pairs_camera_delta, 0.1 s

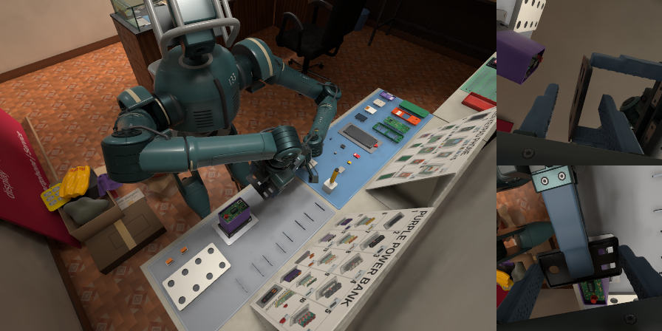R 44 45 718, -16 44 89, 64 73 -24, 82. L 54 47 735, -74 54 -40, 15 -44 -88, 45. Base. Camera 778, 0 -61 -79

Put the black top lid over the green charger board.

R: position x=+0 y=+0 z=+0 grip=-8 | L: position x=+0 y=-4 z=+1 rotation rx=+1.3 ry=+1.4 rz=+0.3 grip=-38 | base forward=+0 left=+0 turn_left=+0.0
